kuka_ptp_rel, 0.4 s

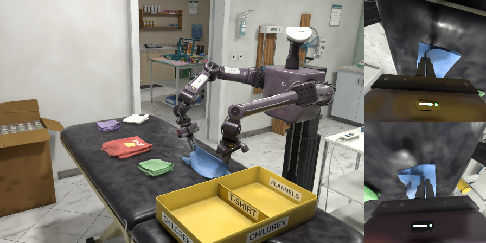R joints 102 24 -126 65 -60 45 45, 571 -151 905, -21 33 -92, -98 -3 21, 3. L joints 103 26 -120 78 -58 34 66, 542 94 912, -16 -32 -94, 97 12 -20, 3. Torso joints 721. Base. Camera 1455 1221 1576, -48 -82 -31, -86 50 2

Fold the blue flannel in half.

R: PTP_REL {A1 -3.84, A2 0.58, A3 0.10, A4 0.58, A5 1.36, A6 -1.82, A7 -0.05}
R: GRIP(0.0)
L: PTP_REL {A1 -4.99, A2 -0.08, A3 -0.22, A4 0.04, A5 1.95, A6 -2.42, A7 0.25}
L: GRIP(0.1)
